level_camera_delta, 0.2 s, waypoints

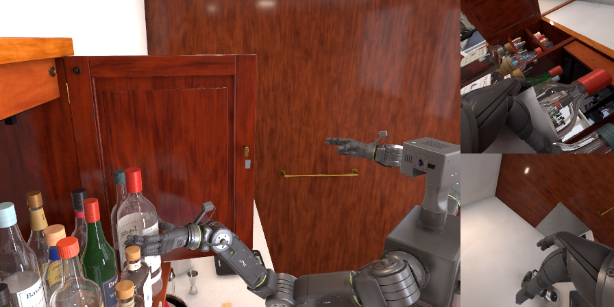R 387 374 1274, -98 -6 -17, -17 2 99, 81, tips 13 -11 103, 20 89 104, 5 90 105, -9 34 56, -18 32 51. L -216 424 760, -93 -31 21, 22 0 98, 81, tips 13 22 96, 17 -101 96, 3 -103 97, -11 -104 94, -24 -98 77. Camera 1888, 0 31 95, 100 0 0

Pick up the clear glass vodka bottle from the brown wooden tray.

R499500501t500500500i500500500m500500500r500500500l501501501 L498501502500500500500t500501500i500500500m500500500r500502501l500498498
